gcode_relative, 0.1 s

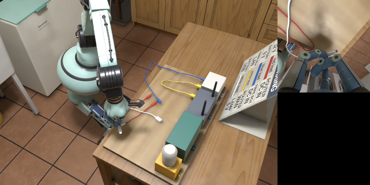R 378 -356 940, 6 -3 -100, 1 -100 3, 8, tips 0 1 137, -18 -10 96, -10 11 137. Base. Camera 767 -814 1825, -35 55 -76, 86 51 -3

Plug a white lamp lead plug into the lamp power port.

G91 G1 X12.4 Y-10.1 Z-4.3 A-0.1 B-1.3 C6.2 S8.2
